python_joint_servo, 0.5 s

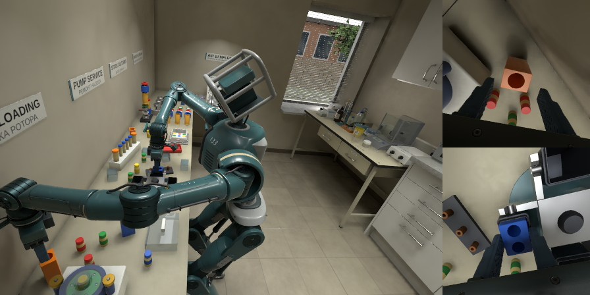R joints 114 37 -120 124 -82 68 79, 358 -132 126, 0 0 -100, -2 100 0, 37. L joints 98 34 -109 50 -75 83 -128, 611 328 146, 0 -1 -100, 62 -79 1, 64. Torso joints 356. Base. Camera 218 766 762, -16 -87 -48, -98 10 14
right.servo_j([1.987, 0.648, -2.094, 2.158, -1.427, 1.179, 1.375])
right.gripper.move(0.037)
left.servo_j([1.712, 0.588, -1.899, 0.870, -1.309, 1.455, -2.229])
left.gripper.move(0.064)
torso.move(0.356)
base.move(0.000, 0.000, 0.000)

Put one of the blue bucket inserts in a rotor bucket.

right.servo_j([1.986, 0.646, -2.094, 2.157, -1.428, 1.178, 1.376])
right.gripper.move(0.032)
left.servo_j([1.689, 0.582, -1.899, 0.861, -1.310, 1.440, -2.232])
